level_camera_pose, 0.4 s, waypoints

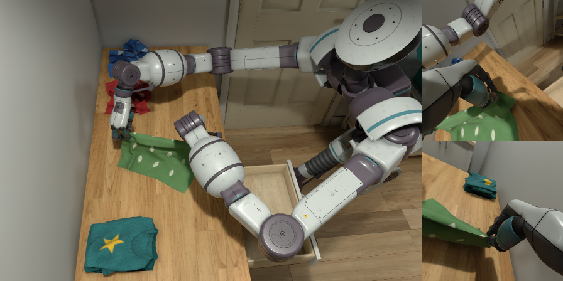R -281 1073 844, 0 100 0, -30 0 -95, 0, tips 22 43 153, 31 61 155, 5 63 154. L 4 1071 827, 0 100 0, -3 0 -100, 0, tips 25 -53 151, 30 -73 153, 7 -62 155. Base. Camera 2019, 4 79 61, 100 -5 0
R430768461500600500470500405000t500500500i500500500m500500500 L501768457500600500497500400000t500500500i500500500m500500500 B500500500

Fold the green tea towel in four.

R430778474500600501473501404000t505536485i497476488m501489494 L501778469500600500500500400000t501473487i499514494m500513493
